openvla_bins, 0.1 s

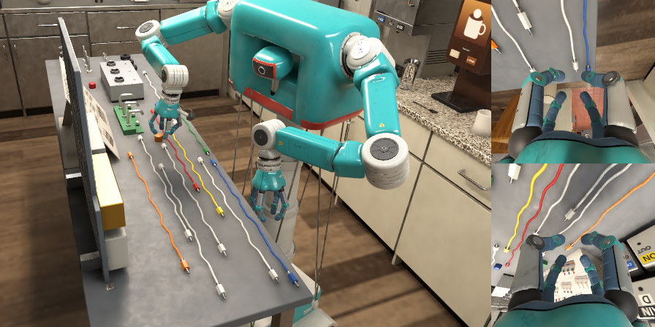R -278 -109 1518, -27 76 59, -91 -2 -41, 36, tips 0 -25 123, 25 0 123, 0 25 123, -25 0 123. L 60 132 1170, 1 95 31, 52 -27 81, 37, tips 0 25 123, 25 0 123, 0 -25 123, -25 0 123. Base. Camera 881, 6 -85 -52

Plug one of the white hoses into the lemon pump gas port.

128 128 128 128 128 128 74 128 128 128 128 128 128 128 128 128 128 128 128 128 128 128 128 128 128 74 128 128 128 128 128 128 128 128 128 128 128 128 131 129 120
